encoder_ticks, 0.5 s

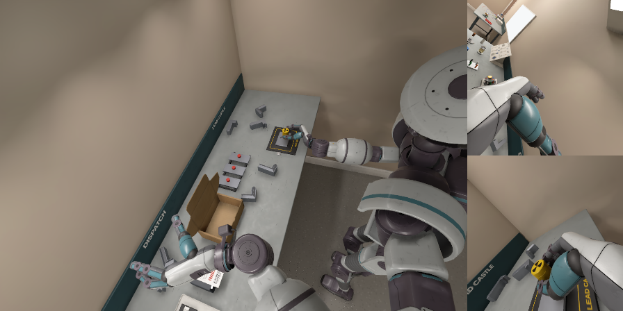R joints 0 30 -16 114 -40 -53 149, 632 -328 70, 92 24 -32, 25 -97 -1, 32, tips 20 31 153, 33 83 155, 8 84 154. L joints 78 114 -57 136 -150 61 -11, 497 610 620, 99 -5 -15, -4 -99 10, 119, tips 21 14 152, 30 -130 154, 6 -130 154. Torso joints 565. Base. Camera 135 607 1204, 47 -43 -77, -80 -58 -17
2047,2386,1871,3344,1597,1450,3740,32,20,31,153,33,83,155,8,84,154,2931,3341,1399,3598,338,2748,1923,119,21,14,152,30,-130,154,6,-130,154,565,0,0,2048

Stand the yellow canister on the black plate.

2071,2383,1857,3316,1616,1446,3731,17,25,64,142,31,66,150,8,68,148,2930,3342,1397,3599,336,2747,1924,119,21,13,152,30,-130,154,6,-130,154,566,0,0,2048
